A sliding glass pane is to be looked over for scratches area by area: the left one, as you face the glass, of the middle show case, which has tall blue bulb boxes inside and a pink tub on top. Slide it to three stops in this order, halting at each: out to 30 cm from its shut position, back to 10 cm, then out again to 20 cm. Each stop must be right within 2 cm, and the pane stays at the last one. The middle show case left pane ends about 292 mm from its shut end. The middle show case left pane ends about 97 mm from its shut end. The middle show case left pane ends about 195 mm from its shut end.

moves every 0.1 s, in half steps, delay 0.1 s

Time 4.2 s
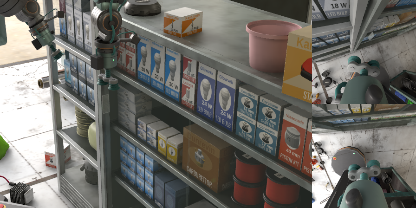C525 R467637584500600500571499430040e470506586 L417650673552585489500486401040e367539718

hold
R504504501504500499500
R513510502510500498500
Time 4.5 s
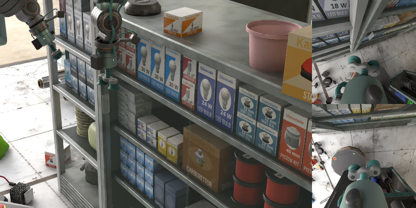C525 R467637584500600500571500430040e470506586 L417650673552585489500486401040e367539718

R523516504520502497500
R534522506529504493500
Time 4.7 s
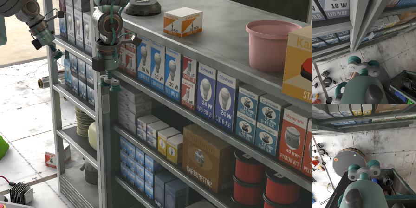C525 R469639585501600505571502430040e472507584 L416650673552584489500486401040e367539718

R537526504533506490500
R537526502534506488500
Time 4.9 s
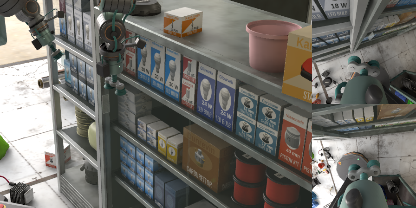C525 R472641586503599513570507429040e478510575 L416650673552585489500486401040e367539718

R531522503536508486500
R527518503536508484500
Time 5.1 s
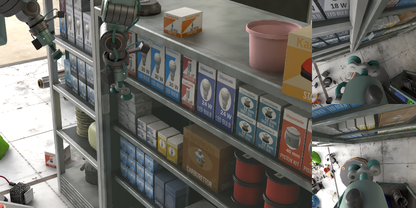C525 R477644586509595529569515429040e483516563 L417650673552585489500486401040e367539718

R523514504536510484500
R519512503534510484500
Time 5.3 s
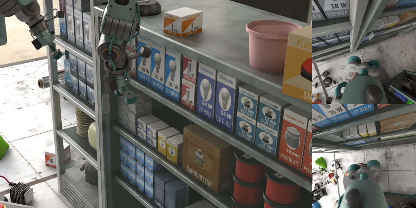C525 R479646587516590541567520429040e487523550 L416650673552585489500486401040e367539718

R517512503531510482500
R513512504531512480500
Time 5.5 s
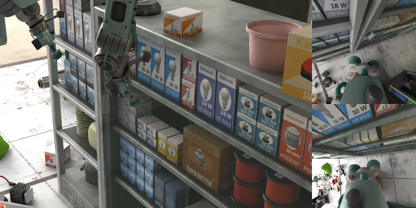C525 R481648587523583551566525429040e488531536 L417650673552585489500486401040e367539718

R511510504531514478500
R511508502531514478500
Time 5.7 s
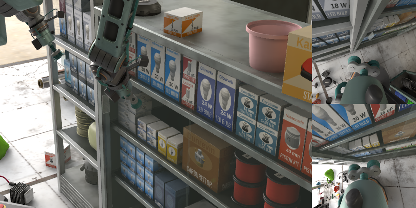C525 R483649588531575559564529429040e487541524 L417650673552585489500486401040e367539718

R509508505529514479500
R507510505526514477500
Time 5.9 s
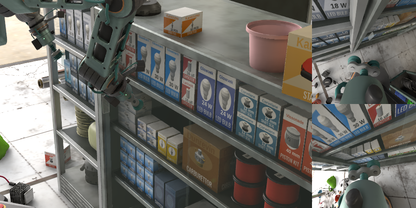C525 R484650588540565565563532429040e484553512 L417650673552585489500486401040e367539718

R509512507526516475500
R510514508524518476500
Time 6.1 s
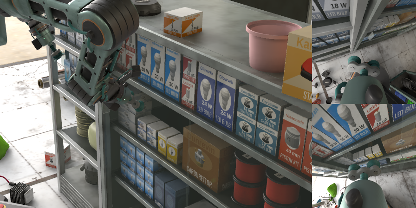C525 R484651589546558567562533429040e477567502 L417650673552585489500486401040e367539718

R512516510524518476500e398642453
R513518514524518476500
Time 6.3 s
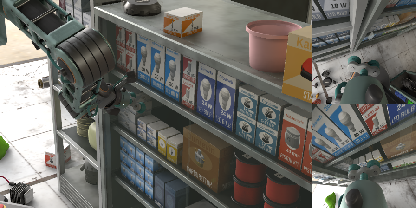C525 R486652590556547569561534428040e466584493 L417650673552585489500486401040e367539718

R517524517522520474500
R520530519518520475500
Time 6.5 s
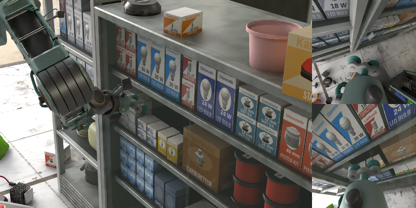C525 R488655592566532568558535427040e456598490 L417650673552585489500486401040e367539718

R522532523516520477500
R524532522513518480500
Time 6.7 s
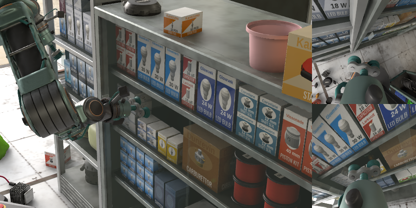C525 R490658594574521564556535425040e446612493 L416650673552585489500486401040e367539718

R520526519509514484500
R515520516506510489500
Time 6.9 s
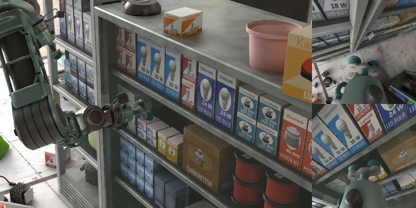C525 R493662597579512560554534423040e439623498 L416650673552585489500486401040e367539718

R510512508
hold
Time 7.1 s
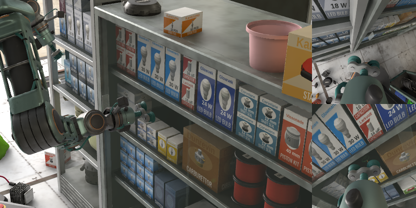C525 R494664598581508558553534422040e436628502 L417650673552585489500486401040e367539718

R500500500500500500500
hold
R500500500500500500460
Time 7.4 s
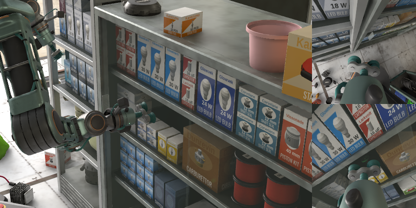C525 R495664598581508558553534422040e436629502 L417650673552585489500486401040e367539718

R505500503502500498500
R514498510503500495500
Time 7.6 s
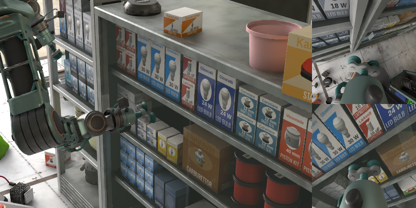C525 R495664598581508558553534422040e436629502 L417650673552585489500486401040e367539718

R521500515503500495500
R523500516503500495500
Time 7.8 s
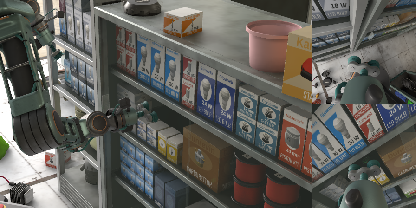C525 R497664600581505558553534422000e436630504 L416650673552585489500486401040e367539718

R521500517505500495500
R519500515503500495500
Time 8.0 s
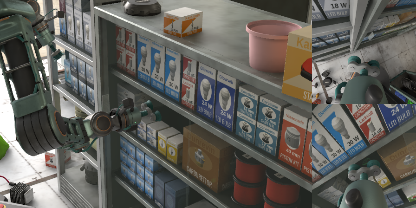C525 R499664601581503558554534423000e437631506 L417650673552585489500486401040e367539718

R516500511501500496500
R511500506
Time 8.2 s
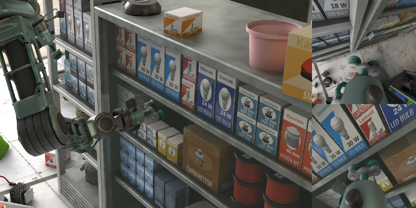C525 R501664603581501558554534423000e438633508 L417650673552585489500486401040e367539718

R505500503
hold
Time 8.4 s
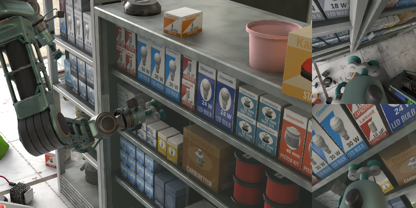C525 R502664604581500558555534423000e438633509 L416650673552585489500486401040e367539718

hold
R509500494
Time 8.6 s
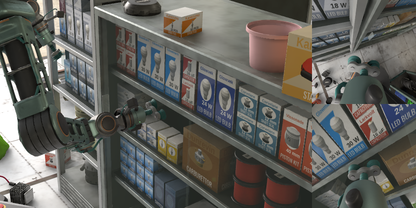C525 R502664604581500558555534423000e438633509 L416650673552585489500486401040e367539718

R517500483
R532500462
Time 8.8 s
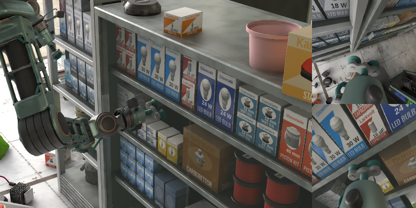C525 R502664603581500558555534423000e438633509 L416650673552584489501486401040e367539718

R547500443
R560500425
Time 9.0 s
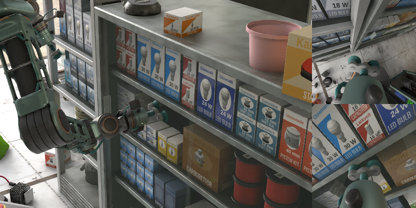C525 R504664601581500558555534423000e439631507 L416650674552584489501486401040e367539718

R566500413
R569500405
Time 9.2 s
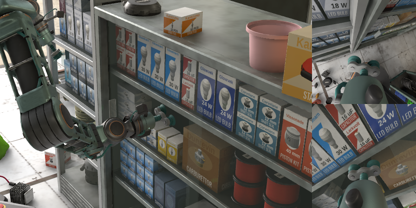C525 R509664594581500559555534424000e442627503 L416650673552584489500486401040e367539718

R570500403
R570498403
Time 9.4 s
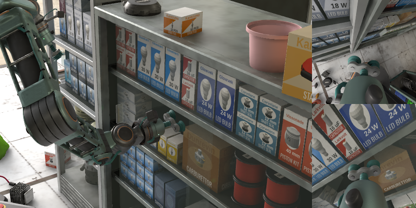C525 R517664582581500559555534424000e445621499 L416650673552584488500486401040e367539718

R570498401
R570498401
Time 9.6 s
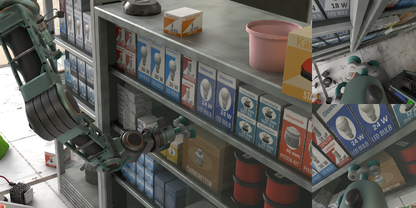C525 R524664573581500559556535424000e447617497 L416650673552584488500486401040e367539718

R568498403
R563498408
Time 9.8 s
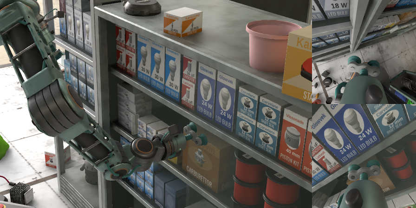C525 R531664563581500559556535425000e449613495 L416650673552584488500486401040e367539718

R558498415
R548498427
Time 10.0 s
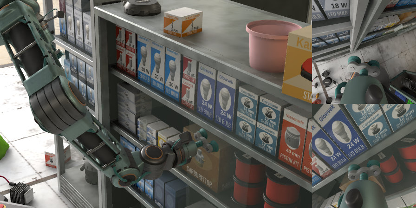C525 R537664554580499559556535425000e450611495 L416650673552585488500486401040e367539718

R540498438
R528498452
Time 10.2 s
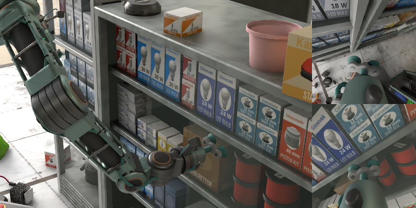C525 R542664548580499559556535425000e451611495 L416650673552585489500486401040e367539718

R519498466
R511498480
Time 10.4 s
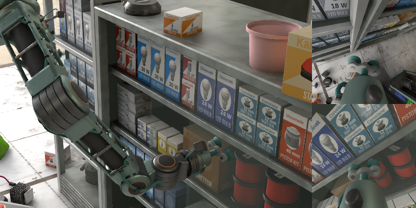C525 R545664544581499559556535425000e452611495 L417650673552585489500486401040e367539718

hold
hold
